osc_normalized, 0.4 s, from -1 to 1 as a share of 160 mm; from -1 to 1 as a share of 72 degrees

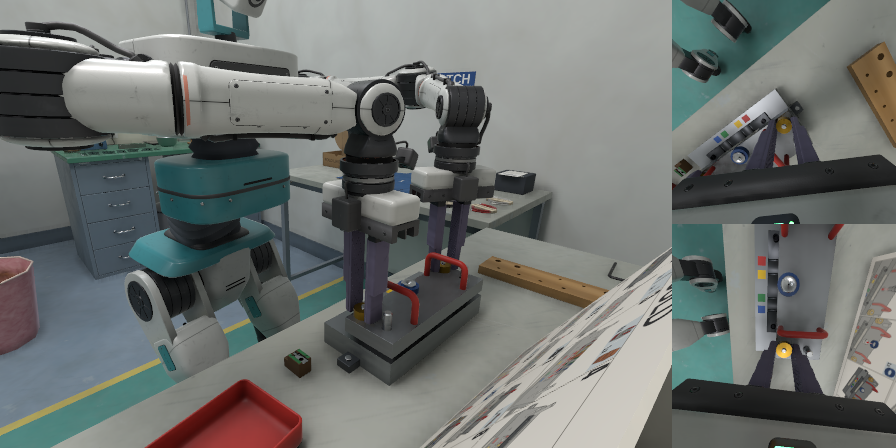R 488 -151 78, 0 0 -100, 96 -29 0, 27. L 530 53 80, 0 0 -100, 63 77 0, 26. Base. Camera 699 -528 344, -53 78 -32, 82 57 1

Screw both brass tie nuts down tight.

[0.002, 0.002, 0.001, -0.001, 0.001, 0.367, 0.35, -0.001, -0.003, -0.002, -0.001, 0.000, 0.366, 0.36, 0.000, 0.000, 0.000]
